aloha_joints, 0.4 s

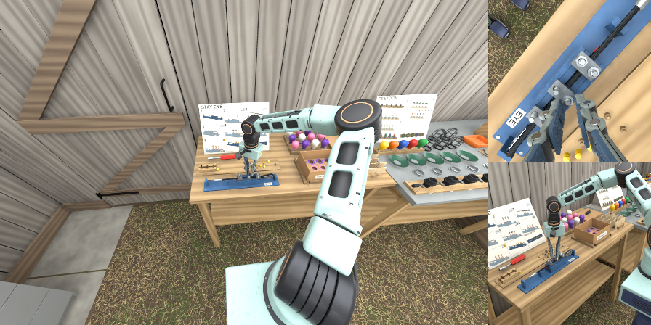R joints 40 66 66 99 -67 64 84, 543 33 80, 1 1 -100, 57 82 1, 18. Torso joints 439. Base. Camera -1 126 726, 68 -8 -73, -12 -99 0
[0.696, 1.147, 1.153, 1.731, -1.177, 1.118, 1.459, 0.13, 0.439, 0.000, 0.000, 0.000]

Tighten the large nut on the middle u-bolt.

[0.712, 1.224, 1.240, 1.727, -1.263, 1.203, 0.626, 0.13, 0.438, 0.000, 0.000, 0.000]
